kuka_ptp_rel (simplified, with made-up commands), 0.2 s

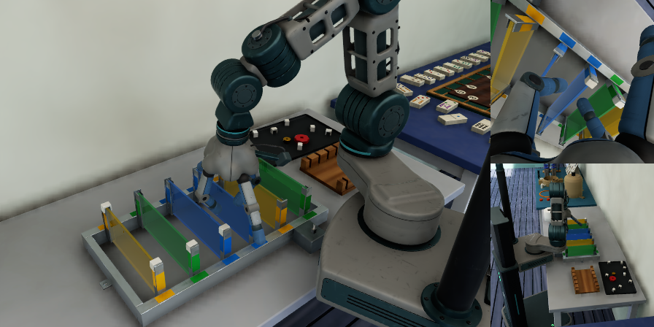R joints 45 -105 7 121 10 52 -8, 370 133 145, 9 -5 -99, 49 87 0, 28, tips 0 -23 157, 118 0 143, 0 24 157, -117 0 145. Torso joints 584. Base. Camera 0 741 692, 40 -74 -54, -87 -49 2

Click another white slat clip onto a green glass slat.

PTP_REL {A1 3.88, A2 3.91, A3 -1.33, A4 1.00, A5 -1.50, A6 0.45, A7 0.99}
GRIP(26.7)
SET_index({index_x 1.1, index_y 0.0, index_z -1.0})
SET_ring({ring_x -3.1, ring_y 0.0, ring_z -2.4})
